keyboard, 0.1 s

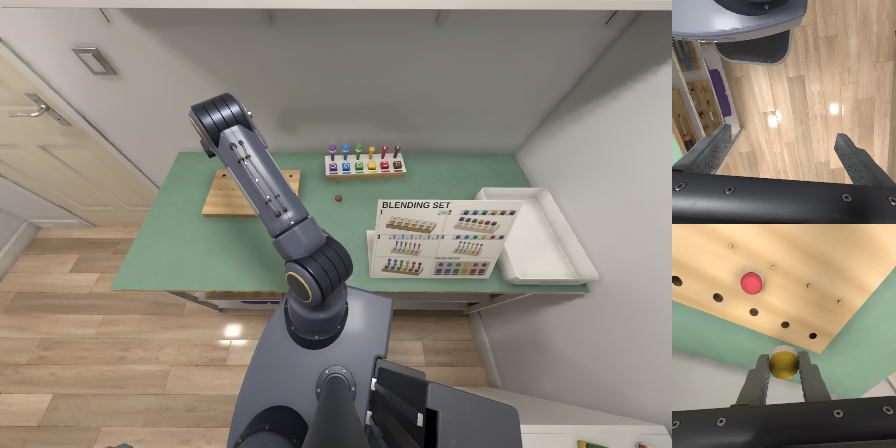R -421 632 664, -16 95 27, -86 0 -51, 29. L -350 480 -190, 0 100 0, -26 0 -97, 110. Base. Head -75 60. Camera 1589, 0 87 50, 100 0 0

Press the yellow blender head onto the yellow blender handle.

R> d23 r6 w5 e1 x11
